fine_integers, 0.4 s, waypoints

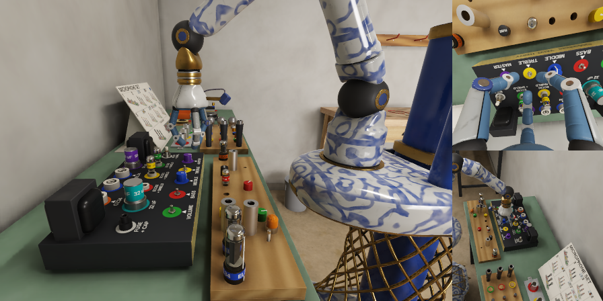R 496 -18 143, 0 -1 -100, 64 77 -1, 34, tips 0 -25 146, 22 13 146, -22 12 146. Base. Camera 435 577 318, -5 -95 -32, -100 5 1
49647,-1769,14299,10743,29500,-114,3396,0,-2496,14639,2163,1252,14619,-2175,1231,14606,0,0,0

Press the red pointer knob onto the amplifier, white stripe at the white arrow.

39136,1613,12553,8087,30432,-115,3479,0,-2493,14644,2216,1288,14615,-2209,1239,14617,2,-7,-2
